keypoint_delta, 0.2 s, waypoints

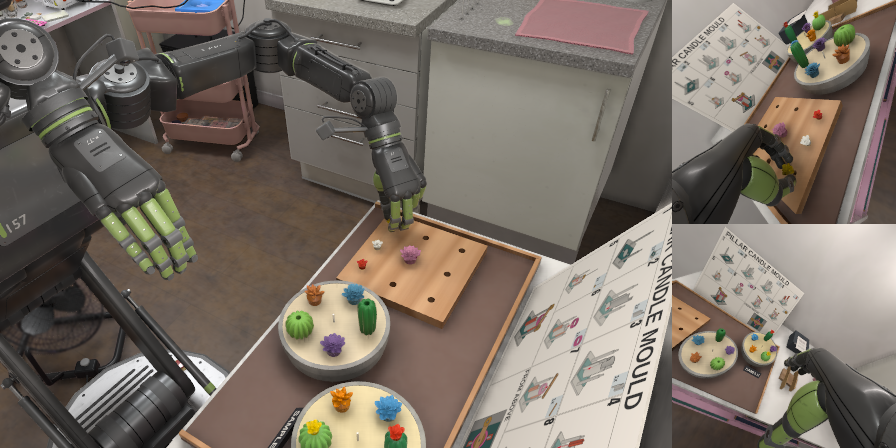R -236 426 474, 0 100 0, 79 0 -61, 96, tips 15 -12 123, 21 106 124, 4 106 125, -13 107 122, -28 104 102. L 65 686 780, 0 100 -1, -40 0 92, 15, tips 15 -32 124, 24 -62 125, 7 -61 124, -10 -40 60, -21 -39 54. Camera 738, -4 66 75, 100 6 0

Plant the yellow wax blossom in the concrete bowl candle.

R499500500501500500501499500 L491485487506500486494500513t501496499i499502500m500501500r500499499l500500499
